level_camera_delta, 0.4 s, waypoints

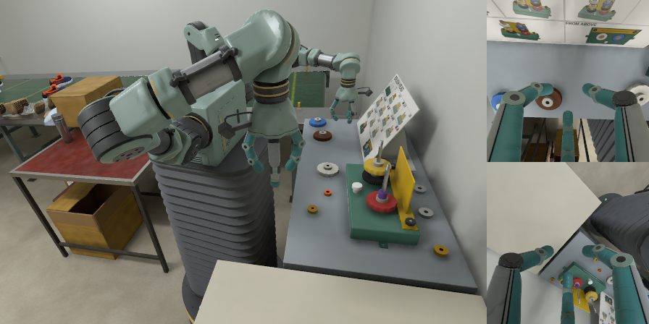R 29 332 477, 0 100 0, 6 0 100, 52, tips 0 -34 146, 30 17 146, -29 17 146. L 402 598 1227, 0 100 0, 32 0 -95, 53, tips 0 34 147, 30 -17 147, -30 -17 147. Base. Camera 736, -5 54 84, 100 10 0

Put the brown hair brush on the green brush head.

R500500500500500500499t500501500i500500500m500500500 L424574582501504499499t500500500i500500500m500500500 B500500500
